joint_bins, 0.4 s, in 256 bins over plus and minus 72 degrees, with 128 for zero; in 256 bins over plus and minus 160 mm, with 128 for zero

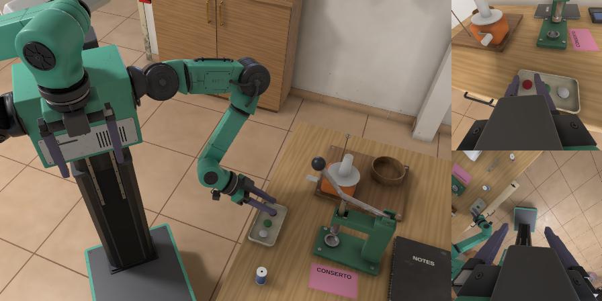R joints 152 4 -108 65 151 -107 60, 391 8 1347, 0 0 -100, 0 -100 0, 80. L joints 31 86 -107 124 -12 -87 155, 278 448 861, 37 73 -58, 89 -46 1, 32. Torso joints 829. Camera 910 47 1850, -65 26 -71, 37 93 0

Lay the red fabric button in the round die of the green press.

128 128 128 128 128 128 128 255 126 120 127 119 128 126 131 102 128
